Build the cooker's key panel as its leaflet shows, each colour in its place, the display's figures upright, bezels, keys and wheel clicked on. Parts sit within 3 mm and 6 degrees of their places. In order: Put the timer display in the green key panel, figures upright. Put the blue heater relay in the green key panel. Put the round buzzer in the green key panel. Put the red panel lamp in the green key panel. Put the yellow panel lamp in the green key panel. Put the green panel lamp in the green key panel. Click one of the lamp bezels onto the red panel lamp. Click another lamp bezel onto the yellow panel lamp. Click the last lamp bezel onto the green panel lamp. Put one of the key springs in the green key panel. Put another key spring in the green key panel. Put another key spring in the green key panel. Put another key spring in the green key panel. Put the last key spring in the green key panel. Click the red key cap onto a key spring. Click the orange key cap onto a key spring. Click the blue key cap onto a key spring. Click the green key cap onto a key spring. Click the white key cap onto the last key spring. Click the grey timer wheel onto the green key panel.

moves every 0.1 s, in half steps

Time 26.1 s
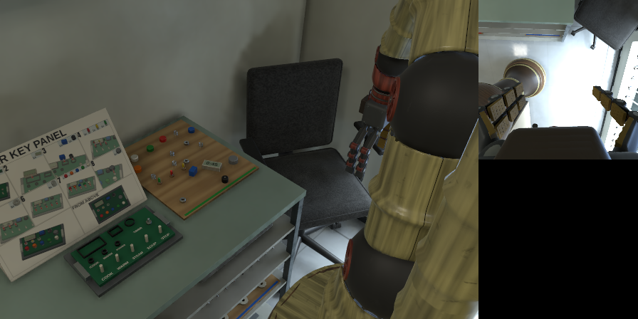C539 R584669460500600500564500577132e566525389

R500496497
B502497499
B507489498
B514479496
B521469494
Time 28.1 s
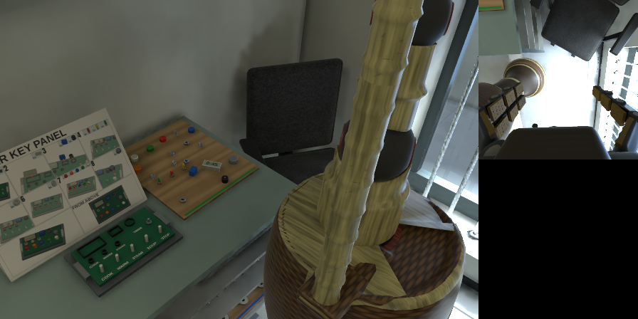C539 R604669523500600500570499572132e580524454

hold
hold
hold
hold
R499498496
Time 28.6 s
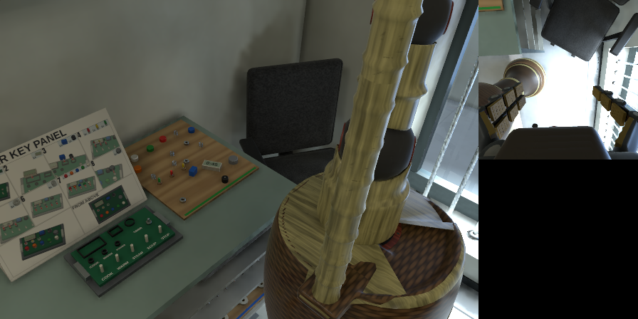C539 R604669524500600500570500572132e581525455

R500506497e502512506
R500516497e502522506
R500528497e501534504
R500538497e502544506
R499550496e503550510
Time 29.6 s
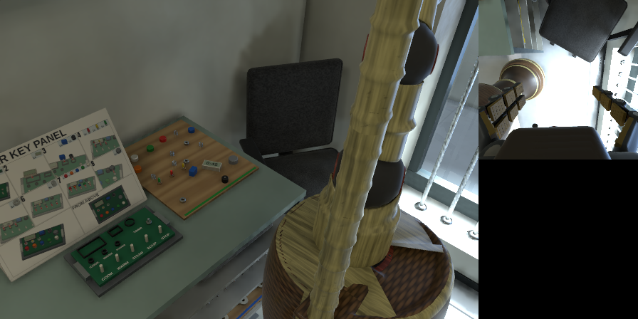C539 R604689524500600500570500572132e581542456

R500536497e501542504
R500534497e501540504
R500536497e501542504
R499534498e500542503
R500536497e501544504
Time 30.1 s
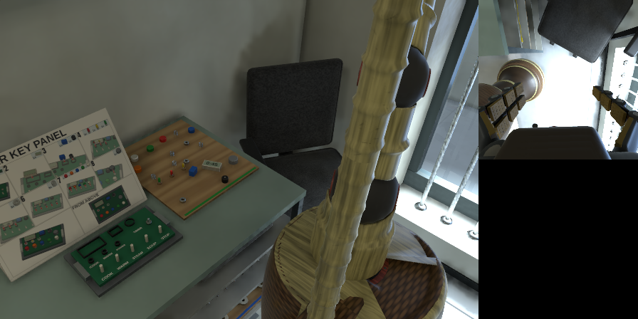C539 R604700524500600500570500572132e581553456

R500536497e501542504
R500536497e501542504
R500534497e500540503
R500526497e500538500
R500516497e498530497
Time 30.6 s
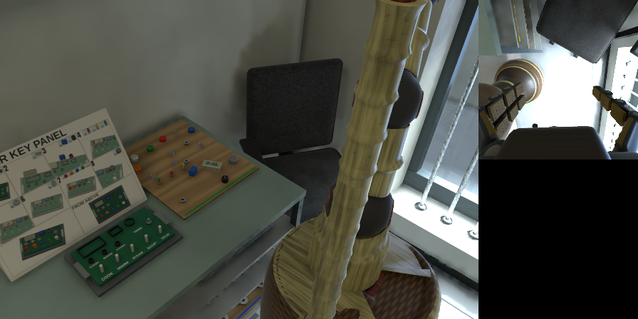C539 R604708524500600500570500572132e581563455

hold
hold
hold
hold
hold
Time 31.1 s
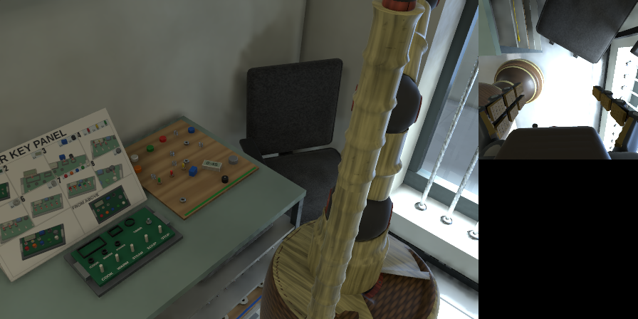C539 R604709524500600500570500572132e581565455

R489498498500502500460
R475496497500506500460
R453496498500512500460
R432498499500516500500
R409498499500520500500
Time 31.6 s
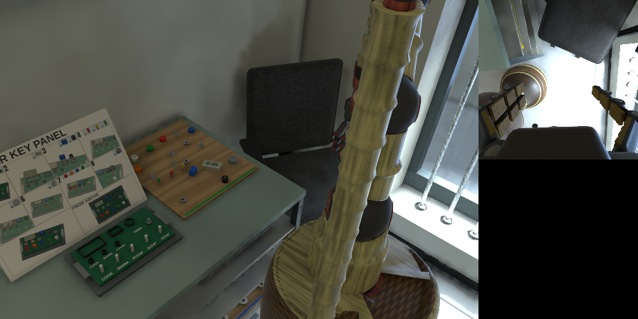C539 R592709524501600500577500564128e576564454

R397498500501524502460
R393496501501526502460
R392496500500526503460
R392496500500526503467
R391498502501526502500
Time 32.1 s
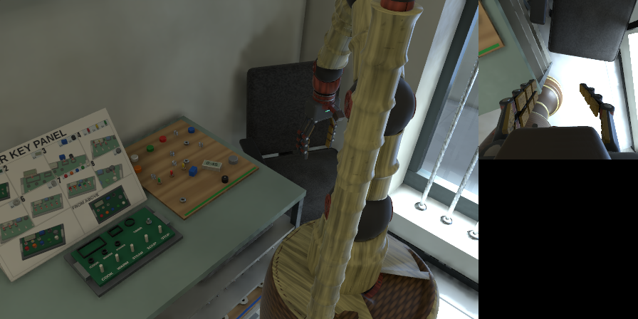C539 R563709525501600500590499544084e564563454

R391496502501526502500
R391496502500526503500
R390496501500526503500
R390498501500526503500
R391496502501526502500
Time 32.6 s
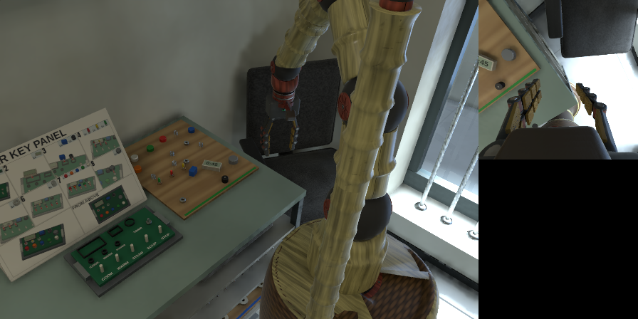C539 R534709526501600500598499521075e552564455

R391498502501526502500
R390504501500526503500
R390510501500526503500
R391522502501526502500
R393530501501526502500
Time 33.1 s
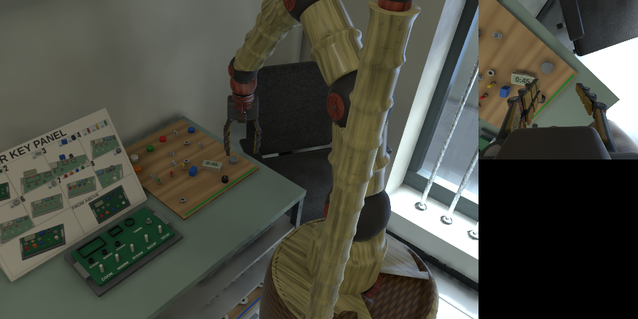C539 R505713527501600500600499497075e538569459

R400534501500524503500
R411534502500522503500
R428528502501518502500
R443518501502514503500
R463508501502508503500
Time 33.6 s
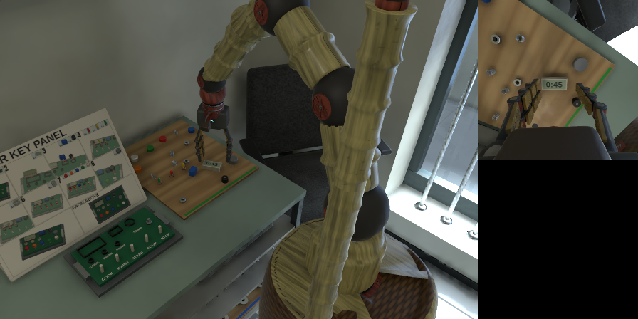C539 R486721528501600500598499481075e525577464

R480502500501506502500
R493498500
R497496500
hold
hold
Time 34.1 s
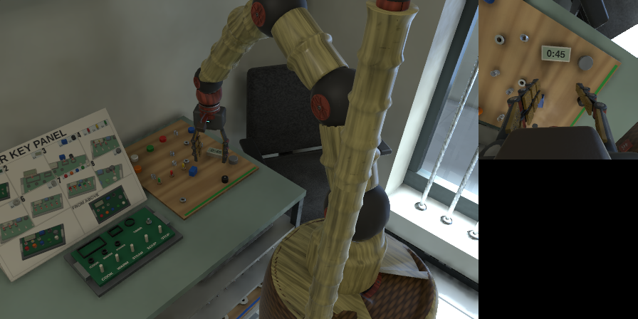C539 R483721528500600500598500478075e523578465

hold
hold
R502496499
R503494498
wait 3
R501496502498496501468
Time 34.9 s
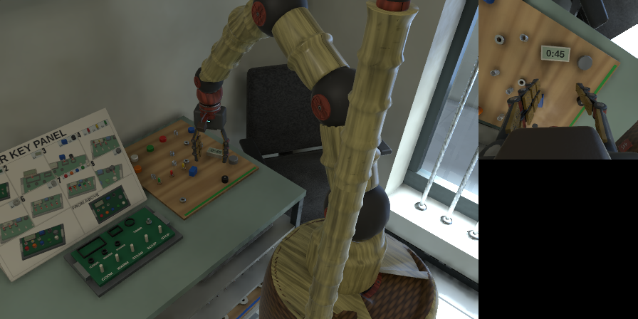C539 R483721528500600500598500478075e524578464

R501496502498492501500
R502496506501484502500
R503496508501476502500
R504496512500470500500
R505496514500466500500
